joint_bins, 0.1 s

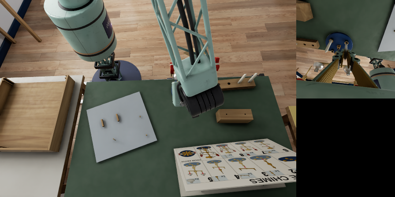R joints 50 55 98 22 54 20, 547 -449 917, -3 50 -87, -100 -5 0, 11. Torso joints 239. Camera 466 -801 1602, -10 41 -91, 99 3 -10

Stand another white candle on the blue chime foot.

128 129 128 128 127 128 12 128
